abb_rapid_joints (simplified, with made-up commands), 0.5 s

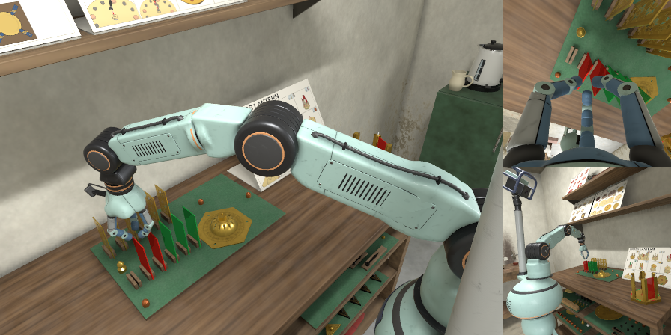R joints -29 59 45 -6 68 120, 618 331 974, 9 -1 -100, 2 -100 1, 18, tips 0 -17 147, 14 8 146, -14 8 147. Torso joints 312. Base. Camera -53 526 1587, 61 -55 -57, -69 -72 -5
MoveAbsJ [-29.1,59.0,44.7,-6.0,67.9,120.1], v10, fine, tool0;
g_MoveTo 17.8;
Set_thumb [0.0,-17.2,146.6];
Set_index [14.5,8.2,146.2];
Set_middle [-14.5,8.5,146.6];
Set_torso [312.2];
Set_base [0.0,0.0,0.0];

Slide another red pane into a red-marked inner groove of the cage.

MoveAbsJ [-29.0,59.5,45.8,-5.7,65.9,120.4], v30, fine, tool0;
g_MoveTo 17.9;
Set_index [13.8,8.1,146.1];
Set_middle [-14.5,8.6,146.5];
Set_base [-0.3,0.2,0.0];
